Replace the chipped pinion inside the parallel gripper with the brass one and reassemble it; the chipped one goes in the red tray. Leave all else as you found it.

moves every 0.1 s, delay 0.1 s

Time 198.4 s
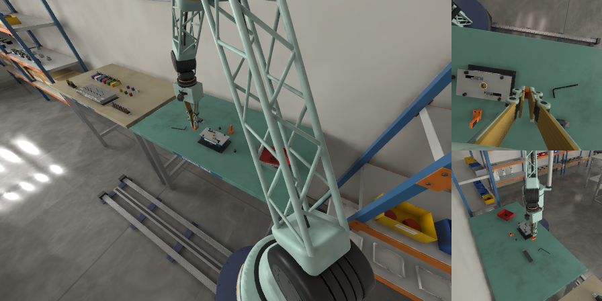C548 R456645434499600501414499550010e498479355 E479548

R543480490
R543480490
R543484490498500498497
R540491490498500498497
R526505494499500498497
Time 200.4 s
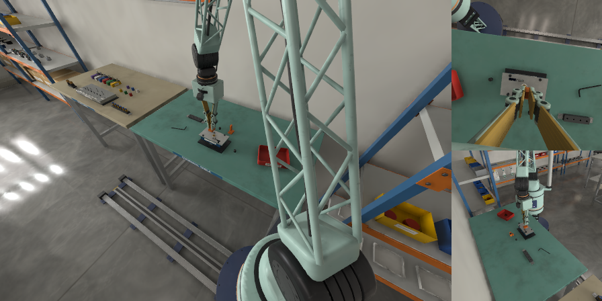C548 R479642420501600500414501551010e509470347 E479548

hold
R500500500
hold
hold
R500504500
R500508500
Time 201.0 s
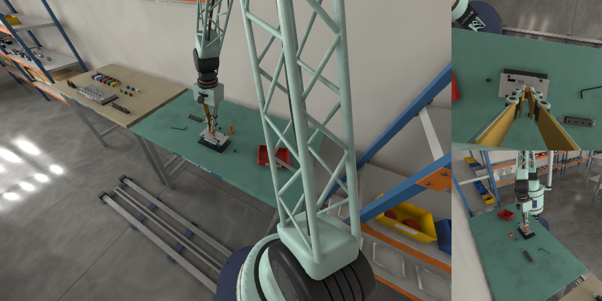C548 R479643420500600500414500551010e509470348 E479548

R497507502
R494502504
R491500505
R490500506
R493500504501500501497
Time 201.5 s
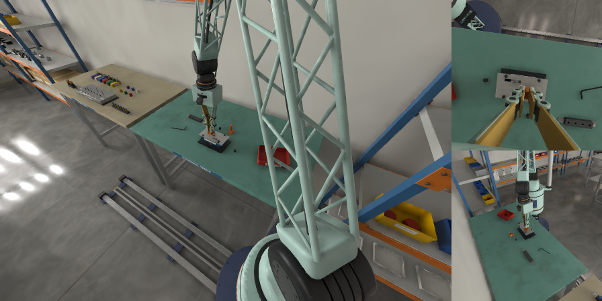C548 R477646421500600499414501551010e507472350 E479548

R497501501501500501497
R501502499501500501497
R501504499500500500497
R501502499500500500497
R500501500500500500497
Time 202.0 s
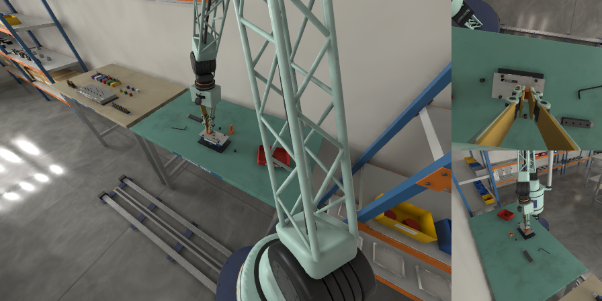C548 R476647422500600500414500551010e506473351 E479548

hold
R500500501500500500497
R500500500500500500517
hold
hold
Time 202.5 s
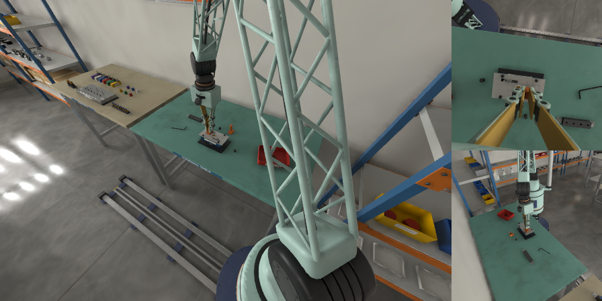C548 R476647422500600500414500551010e506473351 E479548

hold
hold
hold
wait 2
R502483502
R506469505
